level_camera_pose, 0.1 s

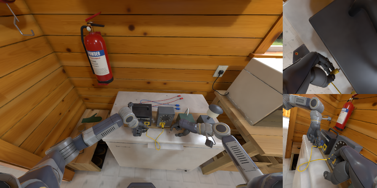R 207 591 296, -48 88 1, -68 -38 63, 14, tips 15 26 124, 15 67 125, 7 43 74, -10 40 66, -21 39 59. L 29 622 334, 82 56 9, 56 -83 -2, 6, tips 15 -36 124, 24 -58 125, 5 -55 126, -10 -43 56, -22 -42 51. Base. Head 0 42. Camera 689, 0 67 74, 100 0 0
R552648324452588501432462563014t500500500i500500500m500500500r500500500l500500500 L507655334582556509556417498006t500500500i500500500m500500500r500500500l500500500 B500500500 E500500

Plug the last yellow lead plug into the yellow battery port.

Rt500499500i499500500m499500500l500501499 L507655335582556509556417497000t502482493i498511496m500509495r500500501
